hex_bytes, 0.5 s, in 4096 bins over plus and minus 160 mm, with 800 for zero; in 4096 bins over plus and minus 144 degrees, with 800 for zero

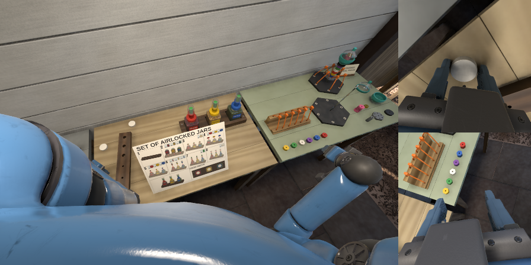R 515 571 235, 46 74 48, 71 1 -70, 68. L -521 873 237, 0 100 -1, 50 1 86, 49. Base. Camera 887, 0 86 51, 100 0 0

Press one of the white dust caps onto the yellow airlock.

80080080080080080045E80280F762800800803A9E800800800
